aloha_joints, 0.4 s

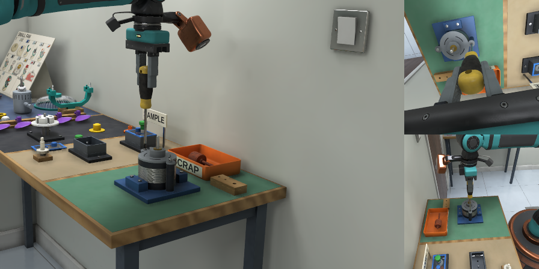R joints 4 3 82 0 95 12, 684 -54 251, 0 0 -100, 27 96 0, 31. Camera -278 -803 442, 83 51 -25, 53 -85 4
[0.074, 0.046, 1.426, -0.006, 1.659, 0.204, 0.28]

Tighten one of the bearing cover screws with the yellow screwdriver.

[0.074, 0.043, 1.432, -0.011, 1.652, 1.229, 0.20]
